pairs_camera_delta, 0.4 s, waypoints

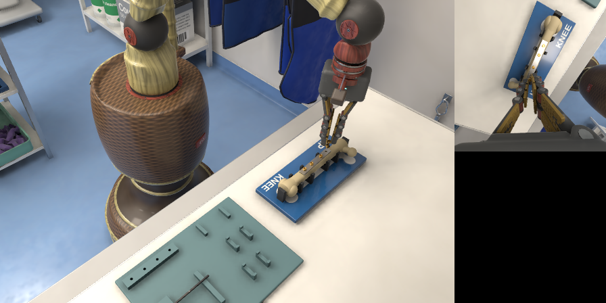R 235 -38 913, 0 70 72, -94 -24 23, 7. Base. Camera 730, 0 -70 -72

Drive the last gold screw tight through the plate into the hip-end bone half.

position x=-1 y=+1 z=+0 grip=-6 | base forward=+0 left=+0 turn_left=+0.0
